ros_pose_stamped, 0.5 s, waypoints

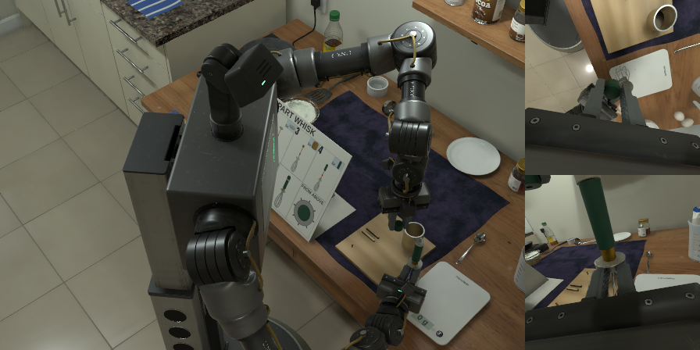R 493 36 159, 36 93 -2, 93 -36 -1, 13. L 440 70 279, -1 -2 -100, 97 26 -2, 24. Base. Camera 282 -963 1570, -11 66 -74, 99 13 -4
right_pose: {position: {x: 0.4928, y: 0.0362, z: 0.1589}, orientation: {x: -0.588, y: -0.403, z: -0.576, w: 0.400}}
right_gripper: {position: 0.0130}
left_pose: {position: {x: 0.4395, y: 0.0700, z: 0.2794}, orientation: {x: 0.609, y: 0.793, z: -0.013, w: 0.003}}
left_gripper: {position: 0.0239}
base: {forward: 0.0000, left: 0.0000, turn_left: 0.000}

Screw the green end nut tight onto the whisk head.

right_pose: {position: {x: 0.4926, y: 0.0363, z: 0.1592}, orientation: {x: -0.588, y: -0.403, z: -0.576, w: 0.400}}
right_gripper: {position: 0.0002}
left_pose: {position: {x: 0.4986, y: 0.0206, z: 0.2976}, orientation: {x: 0.537, y: 0.844, z: -0.016, w: 0.008}}
left_gripper: {position: 0.0000}
